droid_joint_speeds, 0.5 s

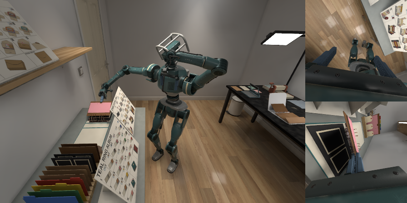R joints 84 78 -122 63 13 58 -27, 494 -501 957, 66 65 -37, 26 26 93, 0. L joints 152 42 -111 111 139 -97 64, 313 163 1270, 0 0 -100, 0 -100 0, 110. Torso joints 440. Base. Camera 1054 663 1649, -66 -57 -50, -66 75 2

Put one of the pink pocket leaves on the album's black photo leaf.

[-0.17, -0.09, 0.02, -0.08, 0.16, 0.00, -0.13, 1.00, 0.00, 0.00, 0.00, 0.00, 0.00, 0.00, 0.00, 0.00, 0.000, 0.000, 0.000, 0.000]
